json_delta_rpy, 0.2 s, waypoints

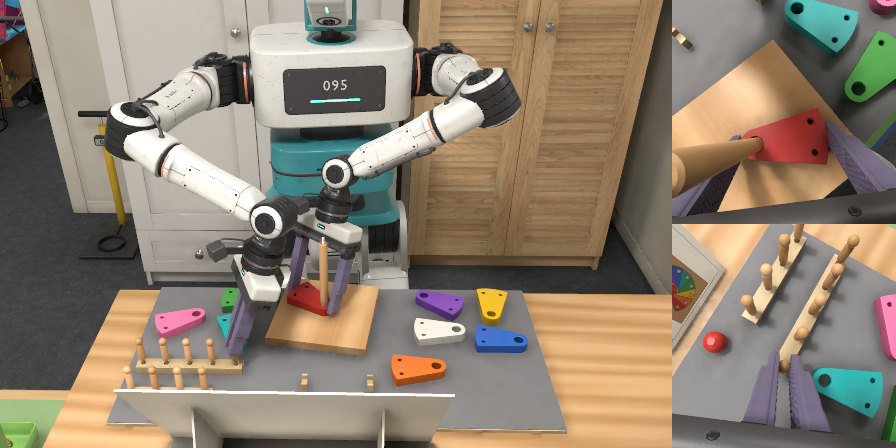R 520 -214 871, 9 -33 -94, -97 -25 0, 12. L 369 -66 847, 24 -24 -94, -72 -70 0, 96. Base. Camera 1426 -102 1681, -84 7 -53, 9 100 -1

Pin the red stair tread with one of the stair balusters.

{"right": {"position": {"x": 0.1, "y": 0.1, "z": 0.3}, "grip": 0.00}, "left": {"position": {"x": 0.0, "y": -0.1, "z": 0.3}, "grip": 0.84}, "base": {"forward": 0.1, "left": 0.0, "turn_left": 0.0}}
